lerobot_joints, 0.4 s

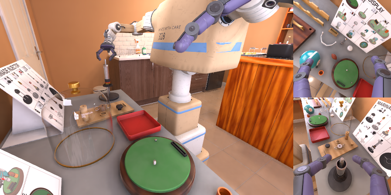R joints 105 104 -105 122 -47 31 146, 315 -349 1040, 39 71 -58, 88 -47 2, 46, tips 0 -32 146, 0 31 147. L joints 19 112 3 140 -66 2 -87, 345 435 1114, 55 3 -83, 54 -78 33, 126, tips 0 75 146, 0 -74 147. Torso joints 536. Base. Camera 520 516 1139, -46 -80 -39, -87 50 1
{"right_j1.pos": 104.7, "right_j2.pos": 104.4, "right_j3.pos": -105.4, "right_j4.pos": 122.0, "right_j5.pos": -46.7, "right_j6.pos": 31.1, "right_j7.pos": 146.5, "right_grip.pos": 36, "right_thumb_x.pos": 0.0, "right_thumb_y.pos": -31.5, "right_thumb_z.pos": 145.6, "right_index_x.pos": 0.0, "right_index_y.pos": 30.9, "right_index_z.pos": 146.6, "left_j1.pos": 18.6, "left_j2.pos": 112.3, "left_j3.pos": 2.6, "left_j4.pos": 139.7, "left_j5.pos": -66.1, "left_j6.pos": 2.2, "left_j7.pos": -87.1, "left_grip.pos": 100, "left_thumb_x.pos": 0.0, "left_thumb_y.pos": 74.6, "left_thumb_z.pos": 146.0, "left_index_x.pos": 0.0, "left_index_y.pos": -74.1, "left_index_z.pos": 146.5, "t1.pos": 535.5, "forward.pos": 0.0, "left.pos": 0.0, "turn_left.pos": 0.0}

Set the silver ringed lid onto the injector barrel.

{"right_j1.pos": 106.0, "right_j2.pos": 82.7, "right_j3.pos": -98.5, "right_j4.pos": 117.8, "right_j5.pos": -57.0, "right_j6.pos": 31.7, "right_j7.pos": 148.9, "right_grip.pos": 36, "right_thumb_x.pos": 0.0, "right_thumb_y.pos": -31.5, "right_thumb_z.pos": 145.4, "right_index_x.pos": 0.0, "right_index_y.pos": 30.8, "right_index_z.pos": 146.7, "left_j1.pos": 18.4, "left_j2.pos": 112.3, "left_j3.pos": 2.7, "left_j4.pos": 139.6, "left_j5.pos": -66.1, "left_j6.pos": 2.1, "left_j7.pos": -87.1, "left_grip.pos": 100, "left_thumb_x.pos": 0.0, "left_thumb_y.pos": 74.6, "left_thumb_z.pos": 146.0, "left_index_x.pos": 0.0, "left_index_y.pos": -74.1, "left_index_z.pos": 146.5, "t1.pos": 535.5, "forward.pos": 0.1, "left.pos": 0.2, "turn_left.pos": 0.0}
